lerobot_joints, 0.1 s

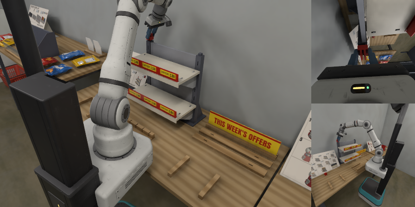R joints -14 30 75 26 66 105, 660 243 437, 8 44 -90, -98 18 -1, 29. Torso joints 515. Base. Camera -397 -486 810, 70 46 -54, 55 -84 0
{"j1.pos": -14.1, "j2.pos": 29.6, "j3.pos": 75.0, "j4.pos": 26.3, "j5.pos": 65.8, "j6.pos": 105.3, "grip.pos": 27, "t1.pos": 515.1, "forward.pos": 0.0, "left.pos": 0.0, "turn_left.pos": 0.0}

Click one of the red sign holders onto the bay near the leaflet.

{"j1.pos": -14.2, "j2.pos": 30.2, "j3.pos": 75.1, "j4.pos": 26.1, "j5.pos": 65.9, "j6.pos": 104.9, "grip.pos": 16, "t1.pos": 514.9, "forward.pos": -0.2, "left.pos": 0.0, "turn_left.pos": 0.0}
